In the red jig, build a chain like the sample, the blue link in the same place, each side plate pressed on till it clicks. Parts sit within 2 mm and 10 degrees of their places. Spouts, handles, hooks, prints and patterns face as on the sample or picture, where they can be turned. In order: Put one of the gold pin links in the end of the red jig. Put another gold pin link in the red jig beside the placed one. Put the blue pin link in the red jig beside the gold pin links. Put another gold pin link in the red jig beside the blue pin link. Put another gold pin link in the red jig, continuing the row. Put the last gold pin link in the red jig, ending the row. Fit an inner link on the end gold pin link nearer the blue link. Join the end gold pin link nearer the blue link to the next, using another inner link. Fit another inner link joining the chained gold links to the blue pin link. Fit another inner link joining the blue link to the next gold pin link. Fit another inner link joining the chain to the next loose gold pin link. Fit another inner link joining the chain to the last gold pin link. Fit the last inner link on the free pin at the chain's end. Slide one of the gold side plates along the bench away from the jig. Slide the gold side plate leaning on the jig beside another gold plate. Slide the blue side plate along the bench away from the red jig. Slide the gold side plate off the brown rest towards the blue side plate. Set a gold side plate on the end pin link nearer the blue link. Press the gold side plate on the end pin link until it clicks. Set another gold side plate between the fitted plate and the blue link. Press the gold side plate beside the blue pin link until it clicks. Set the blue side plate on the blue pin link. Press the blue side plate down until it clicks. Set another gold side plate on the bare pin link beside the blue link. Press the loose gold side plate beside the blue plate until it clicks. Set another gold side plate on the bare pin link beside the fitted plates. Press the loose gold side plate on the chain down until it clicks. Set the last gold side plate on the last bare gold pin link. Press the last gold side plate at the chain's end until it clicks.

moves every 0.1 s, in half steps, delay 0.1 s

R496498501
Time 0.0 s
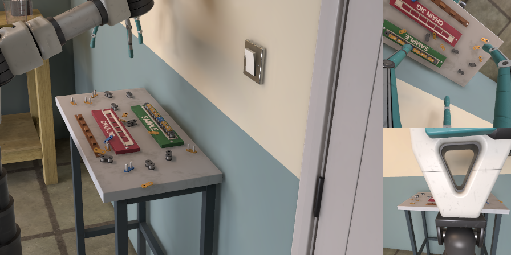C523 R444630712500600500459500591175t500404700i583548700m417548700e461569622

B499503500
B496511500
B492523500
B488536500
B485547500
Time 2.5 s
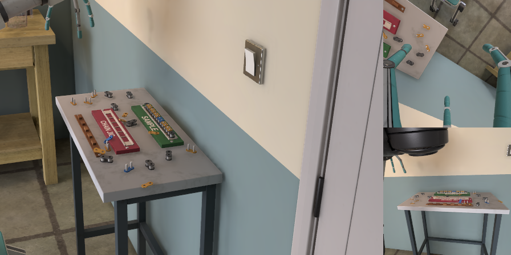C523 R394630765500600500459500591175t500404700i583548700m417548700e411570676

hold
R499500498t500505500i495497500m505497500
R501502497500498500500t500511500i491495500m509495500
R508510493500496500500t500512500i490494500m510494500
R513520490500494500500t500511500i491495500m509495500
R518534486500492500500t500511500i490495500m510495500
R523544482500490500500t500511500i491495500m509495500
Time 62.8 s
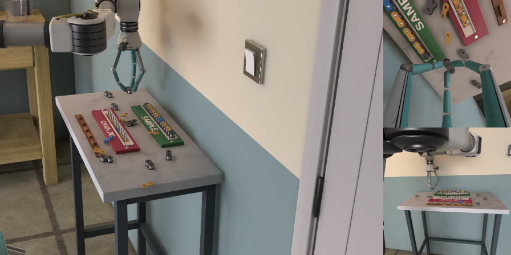C523 R450668715500600500422500563019t500484699i515508700m487507699e429597622

R508496359e480502366
R508498359e473502369
R507498357
R508498359
R508502359
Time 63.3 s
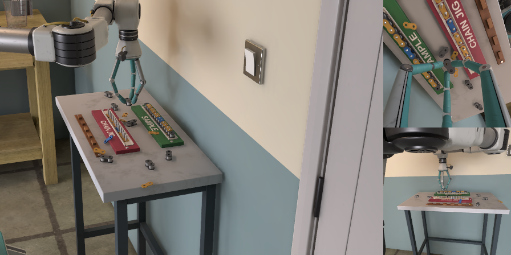C523 R453668685500600500422500563019t500484699i515508700m487507699e424597594

R508504359
R508508363
R506510370500498500500e441502401
R506516387
R504520408
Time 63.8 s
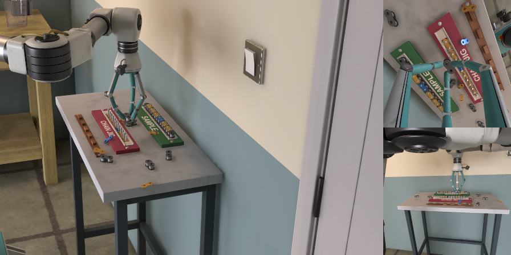C523 R455670656500600500422500562019t500484699i515508700m487507699e412599572

R503524438
R499526466
R499518487
hold
R498500501
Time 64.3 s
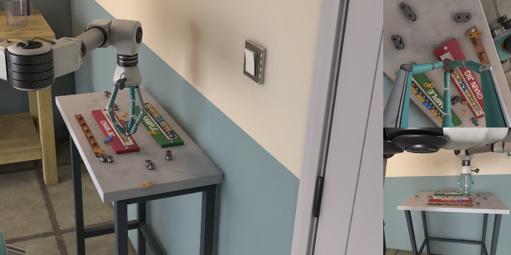C523 R456675645500600500422500562019t500484699i515508700m487507699e408600566

R496498501
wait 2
R496500501500504500500
R496502501500508500500
R497504503
R497508503
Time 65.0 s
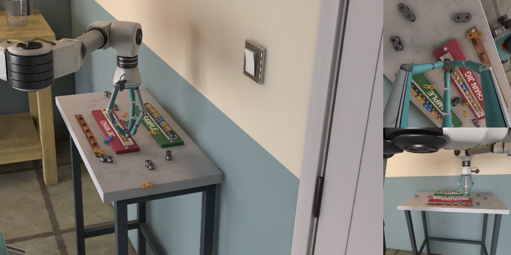C523 R456676645500600500423500564019t500484699i515508700m487507699e408601567

R497512503
R496518501
R498520501
R498522501
R498514501
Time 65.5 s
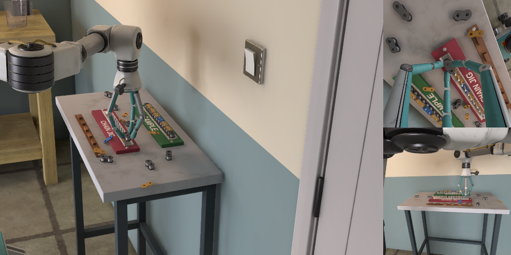C523 R456679645500600500424500565019t500484699i515508700m487507699e408602567

hold
hold
hold
Rt500501500i496498499m502500500
R496496501t500499500i500500501m500500501
Ri501501500m499501500
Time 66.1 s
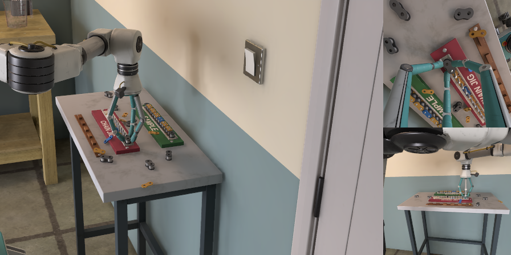C523 R456681645500600500424500565020t500484699i516508700m486507700e408602567

Rt500498500i501501500m499501500
Rt500498500i502501499m498501499
R498496501t500497500i502501500m497502500
R497486499t500492500i506504500m492505500
R500476496t500492500
R507464484499496498500
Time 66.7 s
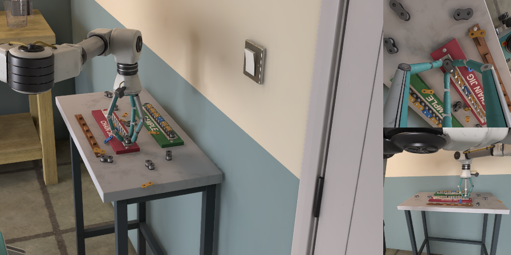C523 R456680645500600500424500565034t500477699i521512700m480511700e408602566

R518460469499494498500
R532464446500492500500m499501500
R544472426500492500500i500500499
R553482407498490501500e473490470
R557490400498488501500
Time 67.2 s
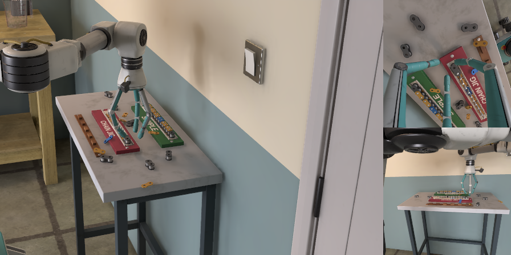C523 R462673636500600500421500561041t500473699i523513700m477513700e405600562

R557500400498488501500
R553508407499488498500
R545520424499490498500
R534526441499492498500
R521530466
